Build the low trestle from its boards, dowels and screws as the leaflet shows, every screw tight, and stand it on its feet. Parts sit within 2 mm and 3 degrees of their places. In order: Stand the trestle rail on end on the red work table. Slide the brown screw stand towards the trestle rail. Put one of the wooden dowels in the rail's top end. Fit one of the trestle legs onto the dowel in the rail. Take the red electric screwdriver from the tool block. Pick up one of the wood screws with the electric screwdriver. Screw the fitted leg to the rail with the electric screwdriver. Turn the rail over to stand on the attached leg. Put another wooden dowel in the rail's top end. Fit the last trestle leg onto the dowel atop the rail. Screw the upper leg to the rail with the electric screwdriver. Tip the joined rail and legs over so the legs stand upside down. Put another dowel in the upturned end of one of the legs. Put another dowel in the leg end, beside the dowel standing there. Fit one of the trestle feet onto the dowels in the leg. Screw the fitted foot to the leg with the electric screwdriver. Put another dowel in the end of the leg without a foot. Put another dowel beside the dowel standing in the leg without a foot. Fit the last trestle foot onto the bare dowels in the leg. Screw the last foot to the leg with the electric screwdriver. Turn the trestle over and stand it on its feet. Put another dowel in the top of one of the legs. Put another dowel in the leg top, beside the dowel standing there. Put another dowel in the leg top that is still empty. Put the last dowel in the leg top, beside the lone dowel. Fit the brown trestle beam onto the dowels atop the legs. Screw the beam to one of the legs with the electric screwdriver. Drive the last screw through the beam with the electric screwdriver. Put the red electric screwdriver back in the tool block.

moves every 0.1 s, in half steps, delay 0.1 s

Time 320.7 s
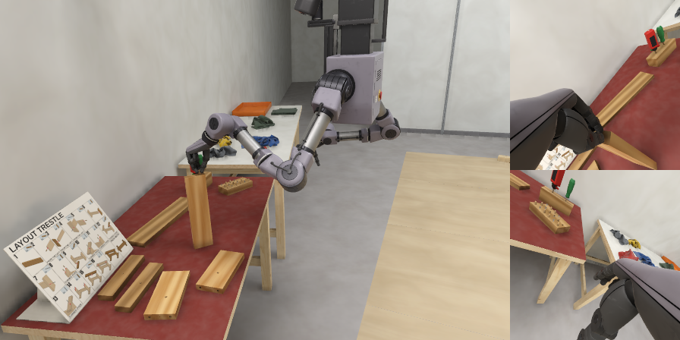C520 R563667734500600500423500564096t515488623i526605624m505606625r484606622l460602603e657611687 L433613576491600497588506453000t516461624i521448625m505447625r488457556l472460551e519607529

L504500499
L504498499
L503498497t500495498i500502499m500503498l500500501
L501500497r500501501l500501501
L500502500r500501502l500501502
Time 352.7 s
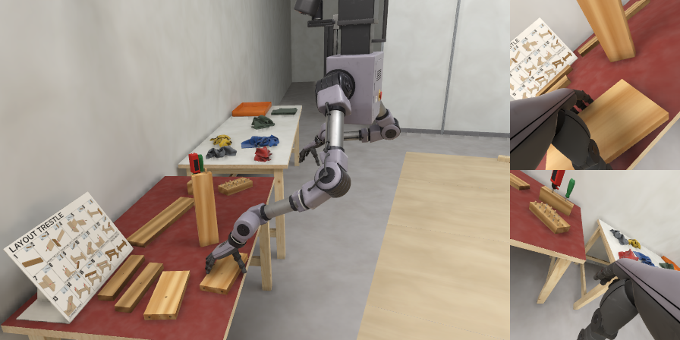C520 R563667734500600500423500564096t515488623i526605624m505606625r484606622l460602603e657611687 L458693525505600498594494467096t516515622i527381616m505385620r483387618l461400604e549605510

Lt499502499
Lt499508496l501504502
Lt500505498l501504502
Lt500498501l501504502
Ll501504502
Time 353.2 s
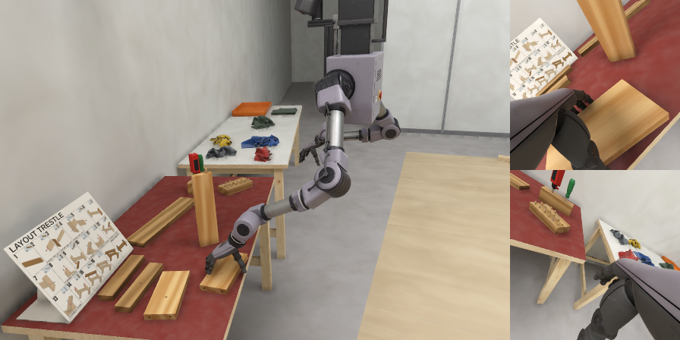C520 R563667734500600500423500564096t515488623i526605624m505606625r484606622l460602603e657611687 L458693525505600498594494467096t515517620i527381616m505385620r483387618l462405607e549605510

Lt500496502l501504501
Lt500496502l501504502
L500500500502500499500t500496501l501505501
Lt500496501l501504500
L502502499l501505500
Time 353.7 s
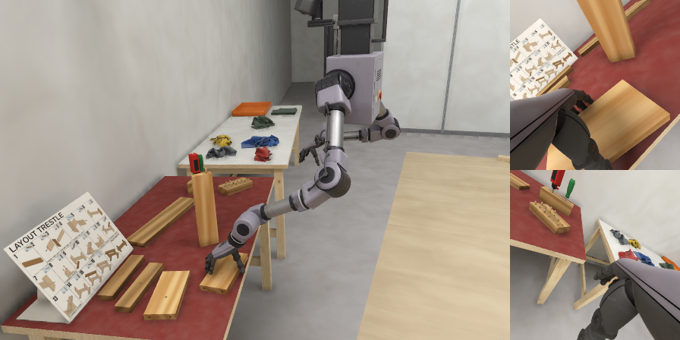C520 R563667734500600500423500564096t515488623i526605624m505606625r484606622l460602603e657611687 L458693525505600498594495466096t515510624i527381616m505385620r483387618l463412609e549605510

Lt500501500l501505500
Lt500501500l501506500
Ll501507500
Lt500498501l501507500
Lt500496501l502507501
Lt500494501l502507501
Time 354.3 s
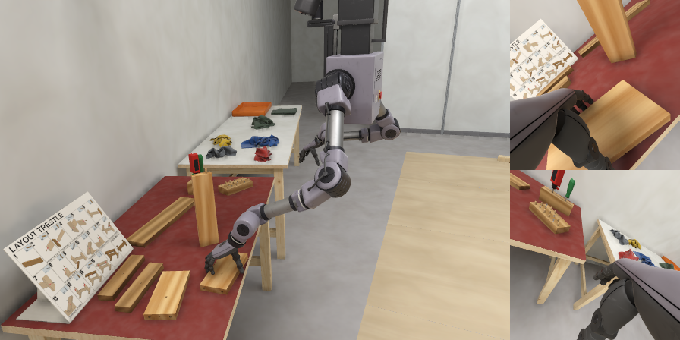C520 R563667734500600500423500564096t515488623i526605624m505606625r484606622l460602603e657611687 L458693525505600498594495466096t515509624i527381616m505385620r483387618l465420609e549605510

Lt500496500l501507500
Lt500497500l501505500
Lt500497500l501505500
Lt500496500l501505500
Lt500501500l500501500
Lt500483501i500508503m500505501r500503501l493467491
Lt501463498i499517506m500511502r500505502
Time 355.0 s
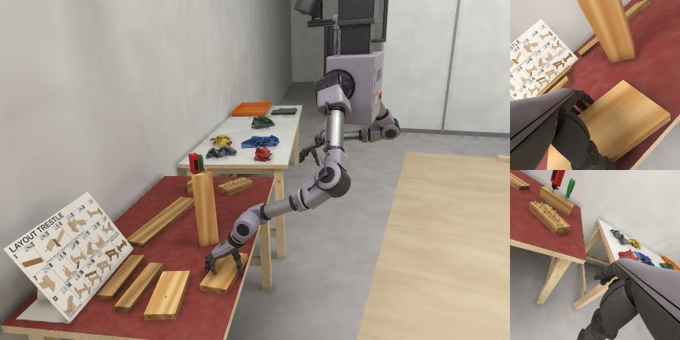C520 R563667734500600500423500564096t515488623i526605624m505606625r484606622l460602603e657611687 L458693525505600498594495466096t515502625i527381616m505385620r483387618l466427609e549605510

Lt503448492i499523507m500515503r500507502
Lt503452492i499520506r500508502
Lt503453491i499521506m500516503l500499500
Li499521506
Lt504453491i499521506
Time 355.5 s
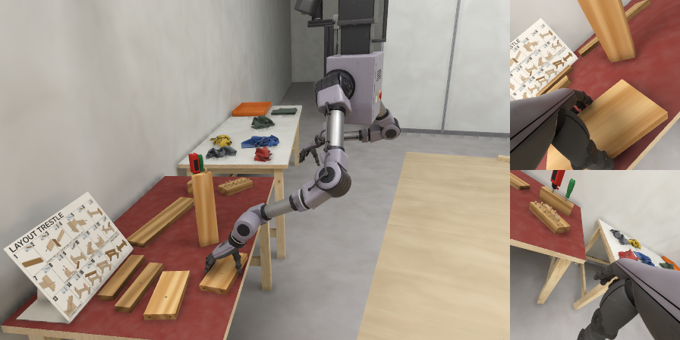C520 R563667734500600500423500564096t515488623i526605624m505606625r484606622l460602603e657611687 L458693525505600499594495467094t515496626i527387618m505387621r483388618l459393600e549604510

L498498501i499521506
L498480501
L496454501
L491426503499504498500
L484406508499508496500
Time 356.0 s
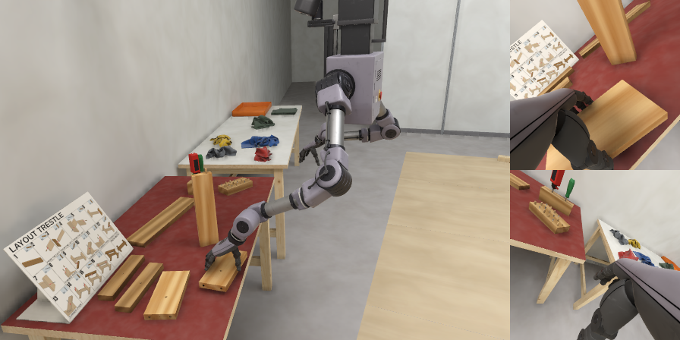C520 R563667735500600500423500564096t515488623i526605624m505606625r484606622l460602603e657611688 L458689525505600499594494467094t515495626i527386619m505387621r483387618l460395602e550601507

L470400522497518492500
L458402532496526489500i499521505r500508503
L452402537498530488500
L453400534498530488500
L456400531498530488500i499521505r500510503
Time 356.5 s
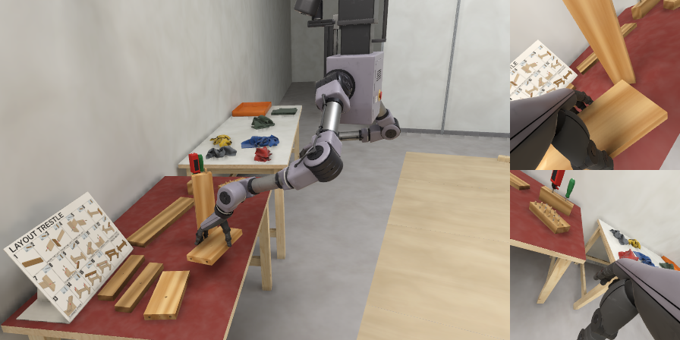C520 R563667734500600500423500564096t515488623i526605624m505606625r484606622l460602603e657611688 L451665530512599495586487451094t515495626i527386618m505387621r483387618l460395602e537583496

L460396531498530488500
L466394529500530489500
L472392527501528491500
L478392527502528493500
L482390528502528495500t505454491i499520506r500510503
